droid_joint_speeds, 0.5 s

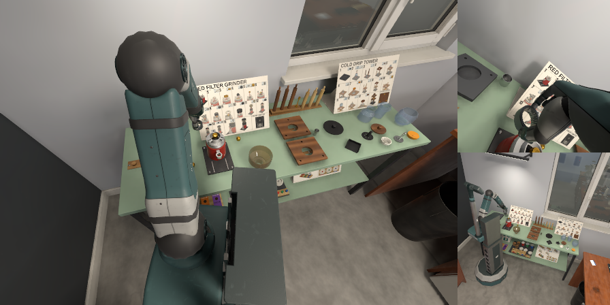R joints 83 23 121 -1 0, 137 -512 227, 0 0 -100, 11 -99 0, 27, tips 15 17 124, 15 75 125, 7 45 63. Torso joints 719. Base. Head -86 54. Camera -55 100 861, 4 -58 -81, -100 -7 0

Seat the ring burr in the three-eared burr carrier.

[0.27, 0.08, 0.12, -0.20, 0.00, 0.88, 0.000, 0.000, 0.000, 0.000, 0.000, 0.000, 0.000, 0.000, 0.000, 0.000, 0.000, 0.000, 0.000, 0.00, 0.00]
